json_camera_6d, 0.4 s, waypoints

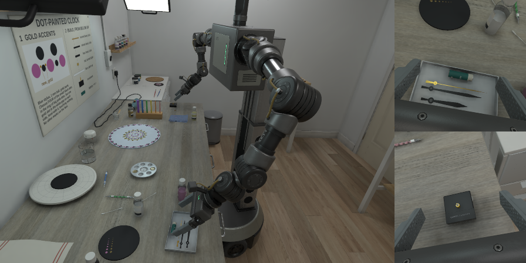R -168 -277 1843, -74 61 30, -2 -46 89, 109. L -57 284 768, -74 57 36, 8 -45 89, 110. Base. Camera 1436, 5 -89 -46
{"right": {"position": [-0.168, -0.277, 1.843], "rotation": [-0.674, -0.649, -0.354, -0.023, -0.460, 0.888], "gripper": 0.109}, "left": {"position": [-0.057, 0.284, 0.768], "rotation": [-0.668, -0.686, -0.289, 0.083, -0.454, 0.887], "gripper": 0.110}, "base": [0.000, 0.000, 0.000]}

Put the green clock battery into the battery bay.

{"right": {"position": [-0.175, -0.222, 1.862], "rotation": [-0.674, -0.648, -0.353, -0.023, -0.460, 0.888], "gripper": 0.078}, "left": {"position": [-0.080, 0.326, 0.802], "rotation": [-0.668, -0.685, -0.289, 0.083, -0.455, 0.887], "gripper": 0.068}, "base": [0.000, 0.000, 0.000]}
